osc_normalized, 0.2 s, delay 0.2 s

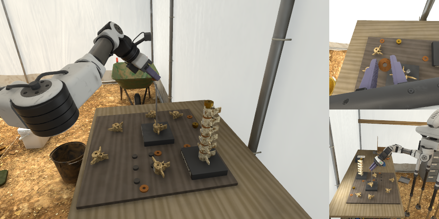R 825 -165 260, 67 -19 -71, -28 -96 0, 25. Base. Camera 293 -732 502, 64 62 -45, 70 -72 0

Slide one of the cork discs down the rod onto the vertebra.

[-0.020, -0.054, -0.003, -0.008, 0.007, -0.009, 1.00, 0.000, 0.000, 0.000]
